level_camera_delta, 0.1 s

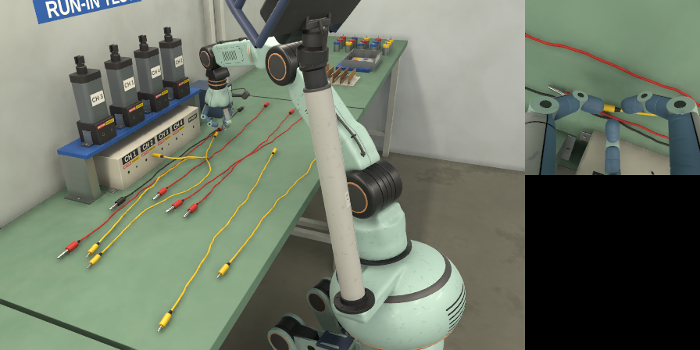R -155 589 1437, 1 99 10, -52 10 -85, 24, tips 0 -20 133, 17 10 133, -17 10 132. Base. Camera 631, -1 48 88, 100 3 0

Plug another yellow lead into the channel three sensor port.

R492500505496469498501t500500500i500500500m500500500 B500500500
